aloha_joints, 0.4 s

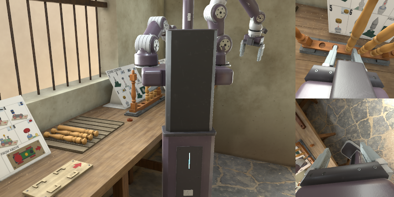R joints 75 -12 15 134 23 41 135, 176 -406 1212, 27 -1 -96, -71 -68 -19, 94. L joints -30 51 42 68 109 -55 -26, 483 145 960, 33 71 -62, 89 -45 -3, 47. Torso joints 866. Base. Camera -1339 220 1378, 97 -2 -26, -3 -100 -1
[-0.521, 0.899, 0.728, 1.184, 1.899, -0.964, -0.448, 0.50, 1.316, -0.213, 0.265, 2.335, 0.401, 0.713, 2.351, 1.00, 0.866, 0.000, 0.000, 0.000]

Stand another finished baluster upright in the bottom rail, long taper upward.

[-0.400, 0.599, 0.791, 1.457, 1.871, -0.936, -0.488, 0.50, 1.316, -0.215, 0.265, 2.335, 0.401, 0.714, 2.351, 1.00, 0.866, 0.000, 0.000, 0.000]
